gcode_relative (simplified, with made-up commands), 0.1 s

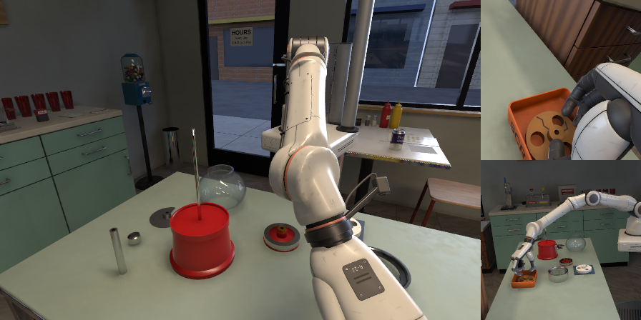R 716 513 47, -17 18 -97, 61 79 5, 25, tips 22 33 155, 24 97 157, 9 62 105, -14 58 91, -30 56 83. Base. Camera 1019 505 450, -70 -61 -38, -65 76 -1

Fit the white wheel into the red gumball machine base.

G91 G1 X-14.3 Y-8.4 Z5.1 A0.1 B0.4 C0.8 S24.3
M100 (ring) 0.0 -0.1 1.1
M100 (little) -0.4 -0.9 1.6
